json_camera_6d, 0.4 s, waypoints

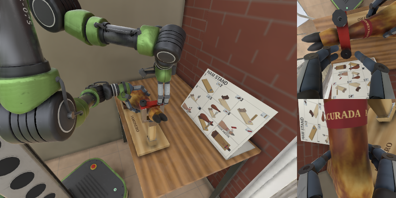R -27 13 729, 76 43 49, -51 86 4, 78, tips 0 -43 145, 12 50 147, -12 56 146. L 51 -7 565, -1 79 61, -6 -61 79, 39, tips 0 29 145, 12 -27 146, -12 -28 146. Base. Camera 646, 0 -79 -61
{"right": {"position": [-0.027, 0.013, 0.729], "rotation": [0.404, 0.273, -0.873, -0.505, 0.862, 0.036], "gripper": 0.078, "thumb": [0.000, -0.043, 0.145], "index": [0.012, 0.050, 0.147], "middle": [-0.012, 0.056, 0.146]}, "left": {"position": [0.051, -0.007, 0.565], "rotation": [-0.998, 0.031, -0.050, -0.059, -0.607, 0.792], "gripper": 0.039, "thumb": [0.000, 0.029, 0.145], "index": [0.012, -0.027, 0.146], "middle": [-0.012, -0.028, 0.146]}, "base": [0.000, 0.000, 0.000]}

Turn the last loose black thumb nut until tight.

{"right": {"position": [-0.030, 0.010, 0.725], "rotation": [0.394, 0.274, -0.877, -0.517, 0.855, 0.034], "gripper": 0.064, "thumb": [0.000, -0.014, 0.139], "index": [0.012, 0.019, 0.143], "middle": [-0.012, 0.021, 0.143]}, "left": {"position": [0.050, -0.005, 0.567], "rotation": [-0.998, 0.034, -0.053, -0.062, -0.607, 0.792], "gripper": 0.030, "thumb": [0.000, 0.022, 0.145], "index": [0.012, -0.020, 0.146], "middle": [-0.012, -0.020, 0.146]}, "base": [0.000, 0.000, 0.000]}
